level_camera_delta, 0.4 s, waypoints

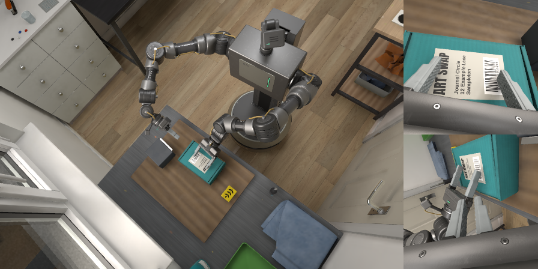R -325 1289 419, 66 53 -54, -43 85 30, 13. L -204 1381 304, -58 58 -58, -70 0 71, 89. Base. Camera 1478, -14 94 31, 99 14 0

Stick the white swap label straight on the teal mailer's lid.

R500502499500500500540 L500501500501500499500 B500500500
